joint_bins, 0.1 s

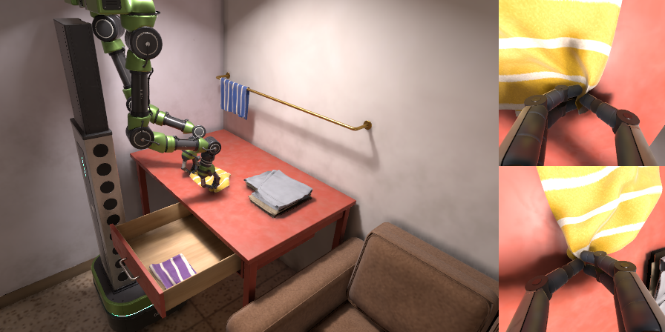R joints 7 -14 91 -1 -98 -7, 356 -250 815, 32 2 -95, 95 -2 32, 0, tips 0 -5 142, 12 6 144, -12 9 145. L joints -36 9 62 27 -100 42, 343 -27 797, 0 0 -100, -99 -15 0, 0, tips 0 5 141, 12 -8 143, -12 -10 144. Torso joints 792. Base. Camera -394 -1556 1747, 53 70 -47, 81 -58 4

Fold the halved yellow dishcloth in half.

128 128 129 128 128 128 0 128 128 128 128 128 128 128 128 128 128 127 130 128 128 129 0 128 128 128 128 128 128 128 128 128 128 128 128 128
